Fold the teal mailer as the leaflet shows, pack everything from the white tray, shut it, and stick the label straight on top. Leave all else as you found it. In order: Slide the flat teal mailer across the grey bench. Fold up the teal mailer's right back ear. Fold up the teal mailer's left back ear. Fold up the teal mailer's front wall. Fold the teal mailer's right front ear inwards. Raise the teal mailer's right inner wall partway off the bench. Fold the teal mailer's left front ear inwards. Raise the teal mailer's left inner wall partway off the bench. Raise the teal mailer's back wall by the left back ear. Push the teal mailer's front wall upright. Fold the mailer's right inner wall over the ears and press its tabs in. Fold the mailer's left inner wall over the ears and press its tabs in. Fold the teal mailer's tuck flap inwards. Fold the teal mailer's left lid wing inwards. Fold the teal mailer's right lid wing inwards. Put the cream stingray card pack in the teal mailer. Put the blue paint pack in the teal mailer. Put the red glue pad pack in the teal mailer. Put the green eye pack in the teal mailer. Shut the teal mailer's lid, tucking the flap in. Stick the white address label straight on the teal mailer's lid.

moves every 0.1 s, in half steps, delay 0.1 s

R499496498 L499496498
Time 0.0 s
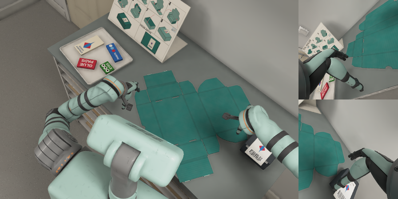C558 R595730369500600500554500584080t513490603i518589604m503590605e615674282 L491744401500600500446500416081t513510603i518411604m503410605e422747377

R499488498 L499488498e464448525
R498472497502500499500e495482498 L500472496502500499500e419362552
R495460496e494468497 L498460497e418316550
R497462495e491466500 L496460497e443328530
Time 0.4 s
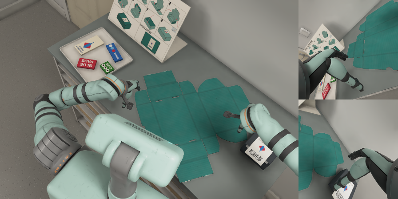C558 R595726369500600500554500584080t513490603i518589604m503590605e615672281 L492740400500600501446501416081t513510603i518411604m503410605e413733383

R499474498e493474504 L497472499e468368516
R503492501498500501500 L500490500497500499500e485412511
Le494460506
hold
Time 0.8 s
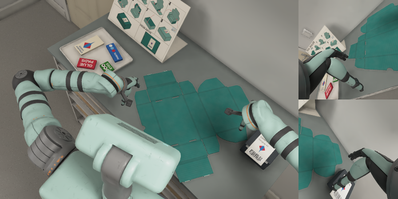C558 R595722368500600500554500584080t513490603i518589604m503590605e613666281 L491736400500600500446500416081t513510603i518411604m503410605e405703388

hold
hold
B500501499
B500508494
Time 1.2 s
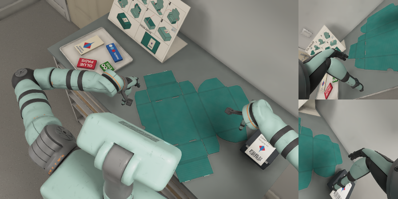C558 R595722369500600499554501584080t513490603i518589604m503590605e613666281 L491736401500600500446500416081t513510603i518411604m503410605e404701388

B500521484
B500535473
B500547465
B500554460
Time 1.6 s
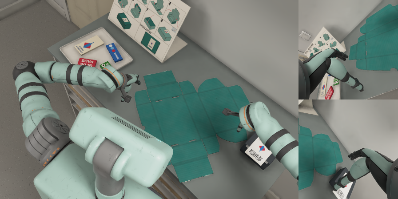C558 R592722367499600500559501581080t513490603i518589604m503590605e606666280 L491736405500600500441500419081t513510603i518411604m503410605e402701396

B501557457
B501555458
B500550463
B500540470
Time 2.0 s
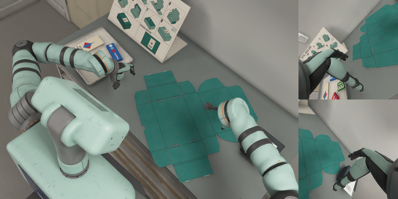C558 R580722368500600499569500573080t513490603i518589604m503590605e585666278 L485736419500600500431500427081t513510603i518411604m503410605e398701420

B500527479
B500512490
hold
hold
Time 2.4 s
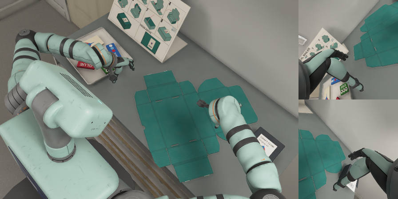C558 R577722368500600499573500569080t513490603i518589604m503590605e574666277 L484736424500600500427500431081t513510603i518411604m503410605e397701432

hold
hold
hold
hold
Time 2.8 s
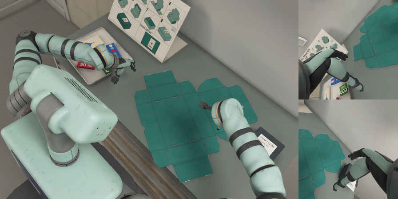C558 R578722367500600500572500569080t513490603i518589604m503590605e574666278 L485736423500600500428500431081t513510603i518411604m503410605e397701432

hold
hold
hold
E510496
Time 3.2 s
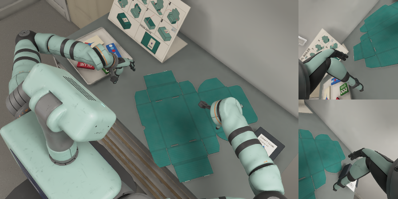C558 R578722367500600500572500569080t513490603i518589604m503590605e574666278 L484736423500600500428500431081t513510603i518411604m503410605e397701432

E525491
E536487
E530489
hold
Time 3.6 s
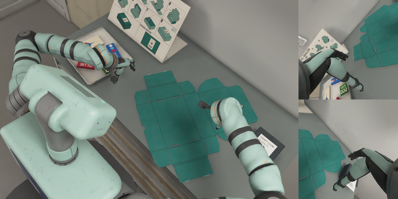C558 R578722367500600500572500569080t513490603i518589604m503590605e574666278 L484736423500600500428500431081t513510603i518411604m503410605e397701432

hold
hold
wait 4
Lm500503500
Li498500500m500520498
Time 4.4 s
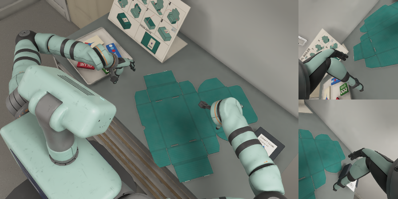C558 R578722367500600500572500569080t513490603i518589604m503590605e574666278 L484736423500600500428500431081t513510603i518411604m503410605e397701432

Li496500500m500543484
Li496500500m501546463
Li497500500m502529463
Lm501511477
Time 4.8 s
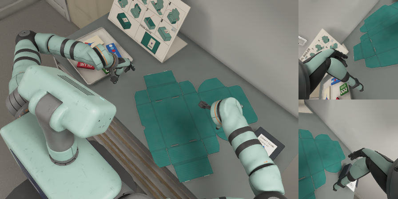C558 R578722367500600500572500569080t513490603i518589604m503590605e574666278 L484736423500600500428500431066t513510603i514411604m504453589e397701432

hold
Lm500501495
hold
R496498498501500502500
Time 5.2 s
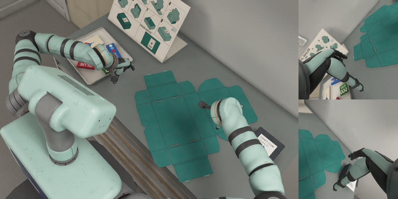C558 R578722367500600500572500569080t513490603i518589604m503590605e574666278 L484736423500600500428500431061t513511603i513411604m505464565e397701432

R488504501503502508500
R476510504506504515500
R464514508508506526500e502510503
R451520510512510538500e502512503
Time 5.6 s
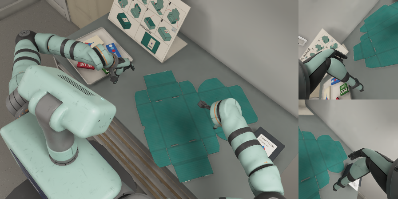C558 R575724368494600502573503568080t513490603i518589604m503590605e574668278 L484736423500600500428500431061t513511603i513411604m505463562e397701432

R438522512516514547500e503516500
R427520514517518559500e504524499
R417514517518524571500e504528499
R412506520517532581500e504532499
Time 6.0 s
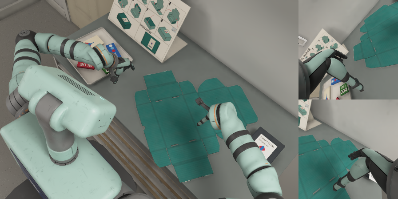C558 R560728372460590515575524561080t513490603i518589604m503590605e575671278 L484736423500600500428500431061t513511603i513411604m505463562e397701432

R411492523515540592500e503532498
R417480524512546601500e504538495
R427464529509554611500e502542496
R448450537506562623500e502544496
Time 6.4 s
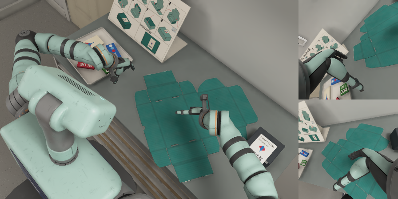C558 R540726378421544542560566545080t513490603i518589604m503590605e576678277 L484736423500600500428500431061t513511603i513411604m505463562e397701432

R474438540500568632500e501544494
R505432543495574643500e501544494
R535432539494576648500
R559442532495574653500
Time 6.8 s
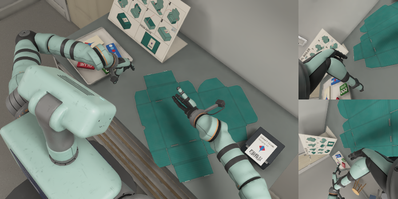C558 R535711389448471580492595529080t513490603i518589604m503590605e576686276 L484736423500600500428500431061t513511603i513411604m505463562e397701432

R577456522496572654500e495544503
R586478511497570653500e496534505
R585500496501568651500e496532508
R578522482504568646500e495532506
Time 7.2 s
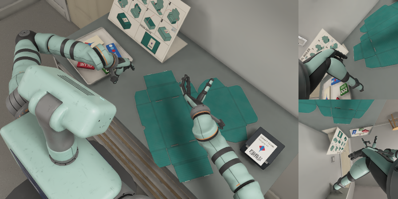C558 R554702395542469586425541552080t513490603i518589604m503590605e575693277 L484736423500600500428500431061t513511603i513411604m505463562e397701432

R566542469507570642500e495530506
R552556459508570634500e495528506
R535564449509572621500e495528506
R519566443508574609500e495528506
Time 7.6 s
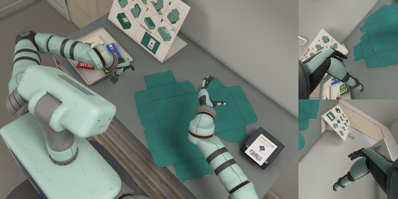C558 R570714388577539551460467586080t513490603i518589604m503590605e574700277 L484736423500600500428500431061t513511603i513411604m505463562e397701432

R506564439507574597500e495526506
R495558437504570583500e495524506
R487548436502568569500e493524505
R484540438500564559500e493522505
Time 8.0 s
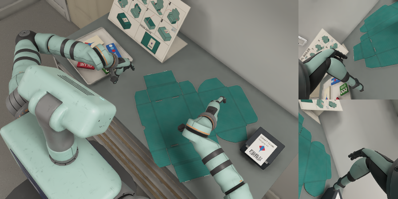C558 R571730374546587519539461583080t513490603i518589604m503590605e573705278 L484736423500600500428500431061t513511603i513411604m505463562e397701432

R483530444498558546500
R482522447496552537500
R484514453496544529500e495516503
R487510460498538521500e495516503
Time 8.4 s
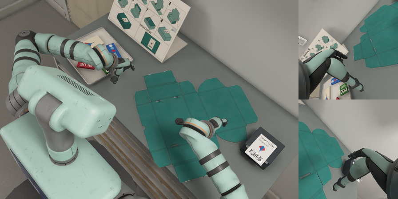C558 R567738361516599505582485556080t513490603i518589604m503590605e572709278 L484736423500600500428500431061t513511603i513411604m505463562e397701432

R489506466498532514500e493514505
R491502472498524511500e495512503
R492500479499518508500e495510503
R494500485497514507500e496508505
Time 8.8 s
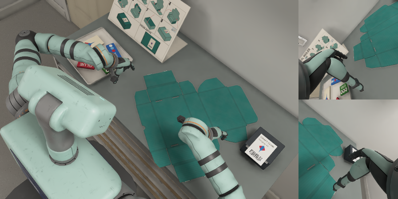C558 R564740353503600501594497534080t513490603i518589604m503590605e571713278 L484736423500600500428500431061t513511603i513411604m505463562e397701432

R496498491498510504500e498504504
R498498494e500502503
R499496496500502500500e500502503
hold
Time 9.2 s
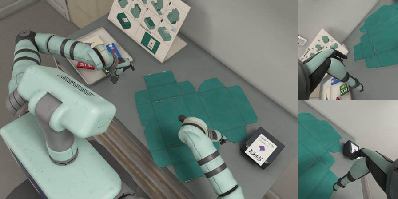C558 R563741351500600500596500527080t513490603i518589604m503590605e570714278 L484736423500600500428500431061t513511603i513411604m505463562e397701432

hold
R499498498
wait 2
Ri499500500m500490501
Ri497500500m500463490
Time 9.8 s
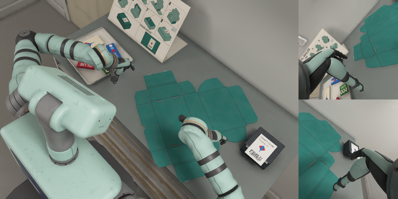C558 R563741351500600500596500527080t513490603i518589604m503589605e570714278 L484736423500600500428500431061t513511603i513411604m505463562e397701432

Ri496500500m501451469
Ri496500500m502463462
Rm501483471
Rm501496487
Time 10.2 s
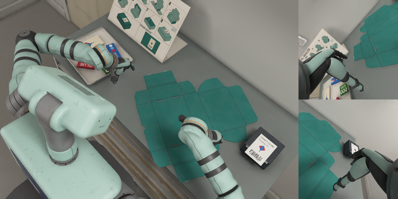C558 R563741351500600500596500527061t513490603i513589604m505539573e570714278 L484736423500600500428500431061t513511603i513411604m505463562e397701432

Rm500498494
Rm500500496
R498514497501500504500e495510493 L516506506498504501500
R499552496501500512500e483538480 L552522522497514502500
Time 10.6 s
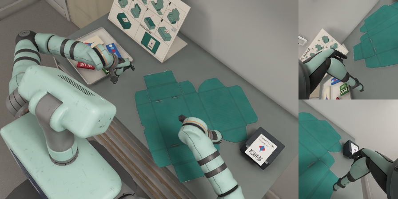C558 R563741351499600500596501527060t513489603i513588604m505537563e570714278 L485736423500600500427500431061t513511603i513411604m505463562e397701432

R502580496501498516500 L582534533495522503500
R502588496503498518500 L592538538495524503500
R502588496503500515500 L591538539495524503500
R499588498 L588538539495524503500
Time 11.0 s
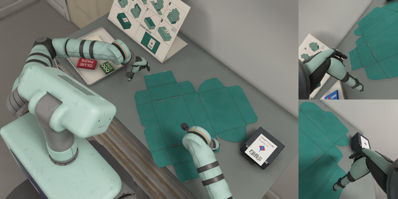C558 R563759351487599501595512527060t513489603i513588604m505537563e565724273 L502744431496600495417494444061t513511603i513411604m505463562e410710432

R496570498 L587538537497524502500
R496532498 L588538536497524502500
L590538537495526503500
L588542539495526503500
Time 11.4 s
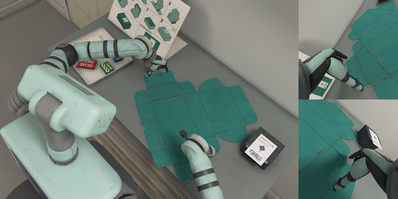C558 R563771351486599501595514527060t513489603i513588604m505537563e560731270 L522754440491599492409488461061t513511603i513411604m505463562e428715430

L575556530497520502500
L548576516500512500500
L523570506
L506536501
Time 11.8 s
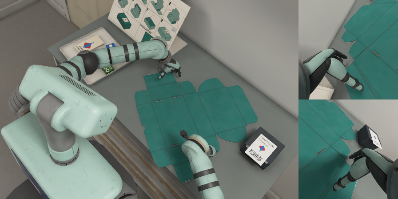C558 R563771351486599501595514527060t513489603i513588604m505537563e560731270 L536768445487599490405485474061t513511603i513411604m505463562e448717423

hold
hold
hold
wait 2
R497494500 L499494498
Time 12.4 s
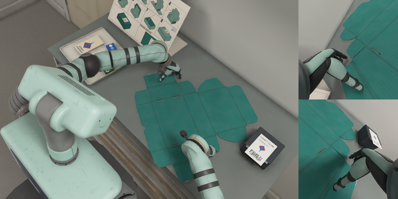C558 R563771351486599501595514527060t513489603i513588604m505537563e560731270 L537771445488599491405486473061t513511603i513411604m505463562e450719421

hold
L496494498
hold
hold
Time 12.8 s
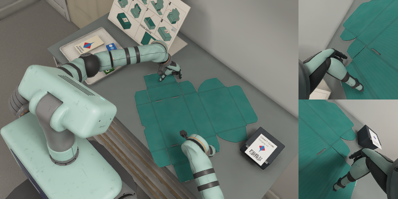C558 R563771351486599501595514527060t513489603i513588604m505537563e561731270 L537771445488599491405486473061t513511603i513411604m505463562e449719421

hold
R497496500500498500500e471538503 L499496498
Re434576507
Re415588515
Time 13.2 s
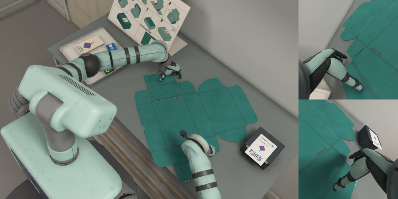C558 R563771351485599501595514528060t513489603i513588604m505537563e558734270 L537771445488599491405486473061t513511603i513411604m505463562e449719421

R499498498e406582527
Re402570534
Re401556543
Re402544549
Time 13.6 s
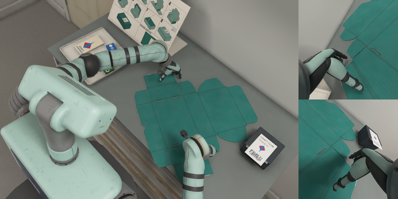C558 R563771351485599501595514528060t513489603i513588604m505537563e538752275 L537771445488599491405486473061t513511603i513411604m505463562e449719421

Re406532551
Re413520554
R499498498e440510540
hold
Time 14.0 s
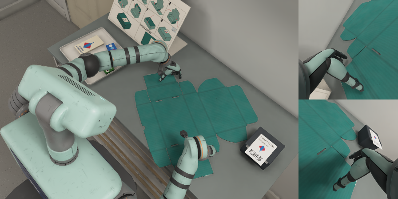C558 R563771351485599501595514528060t513489603i513588604m505537563e517760285 L536771445488599491405486473061t513511603i513411604m505463562e449719421

R499496498
hold
hold
R496512501500502500500e511498488 L497512495500502500500
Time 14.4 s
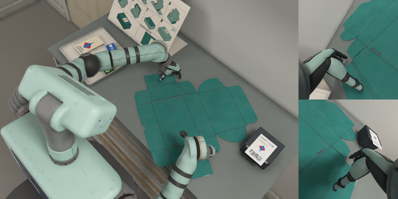C558 R563771351485599501595514528060t513489603i513588604m505537563e514760287 L537771445488599491405486473061t513511603i513411604m505463562e449719421

R491524501e520500473 L493526493
R486516498500502500500e517500476 L489516491
R486504498500500500500e512500486 L482502488500498500500
R500498503500490500500e533492484 L467498484500490500500
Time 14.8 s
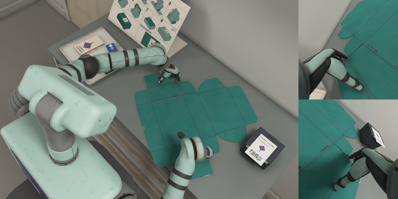C558 R561775351485599501595514527060t513489603i513588604m505537563e516760283 L535775444488599491404486474061t513511603i513411604m505463562e448721421

R516496506500480500500e557486477 L450496481500480500500
R522496507501476502500e557482480 L443496479500476500500
R523496508501474502500 L444498476500476500500
R522496511500474500500 L446496475498476501500
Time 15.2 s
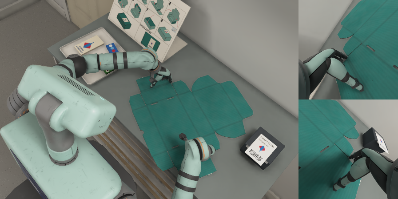C558 R564775352485599499590514541060t513489603i513587604m505537563e525758279 L524775440490599490409487460061t513511603i513411604m505463562e436724423

R519498513500474500500 L446498472498474501500
R518498515503474500500 L448498471500474500500
R516496516503476500500 L447496469500476500500
R516496516500476500500i501503499 L447498466498476501500
